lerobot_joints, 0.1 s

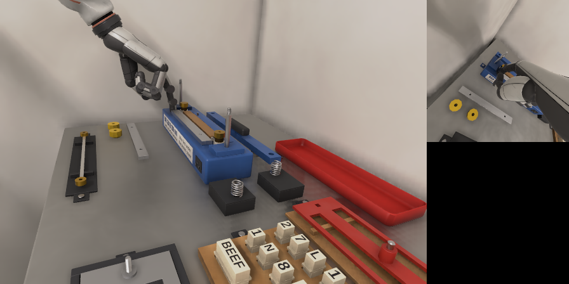R joints -25 4 97 -47 70 34, 596 179 76, -9 -1 -100, 94 -32 -9, 0, tips 47 111 135, 43 156 172, 7 57 90, -14 54 83, -31 53 77. Torso joints 326. Base. Camera 270 -430 266, 64 67 -38, 73 -68 5
{"j1.pos": -25.4, "j2.pos": 3.8, "j3.pos": 97.0, "j4.pos": -46.5, "j5.pos": 69.7, "j6.pos": 34.1, "grip.pos": 0, "thumb_x.pos": 46.5, "thumb_y.pos": 110.6, "thumb_z.pos": 134.5, "index_x.pos": 42.8, "index_y.pos": 156.4, "index_z.pos": 171.9, "middle_x.pos": 7.4, "middle_y.pos": 57.2, "middle_z.pos": 90.3, "ring_x.pos": -14.2, "ring_y.pos": 53.7, "ring_z.pos": 83.1, "little_x.pos": -30.9, "little_y.pos": 53.1, "little_z.pos": 77.2, "t1.pos": 326.0, "forward.pos": 0.0, "left.pos": 0.0, "turn_left.pos": 0.0}

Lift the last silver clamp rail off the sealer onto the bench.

{"j1.pos": -27.1, "j2.pos": 6.5, "j3.pos": 93.6, "j4.pos": -51.8, "j5.pos": 76.5, "j6.pos": 33.1, "grip.pos": 0, "thumb_x.pos": 46.4, "thumb_y.pos": 110.5, "thumb_z.pos": 134.5, "index_x.pos": 34.8, "index_y.pos": 153.5, "index_z.pos": 173.9, "middle_x.pos": 7.4, "middle_y.pos": 57.3, "middle_z.pos": 90.2, "ring_x.pos": -14.3, "ring_y.pos": 53.8, "ring_z.pos": 83.1, "little_x.pos": -31.4, "little_y.pos": 52.9, "little_z.pos": 77.6, "t1.pos": 325.9, "forward.pos": 0.0, "left.pos": -0.1, "turn_left.pos": 0.0}
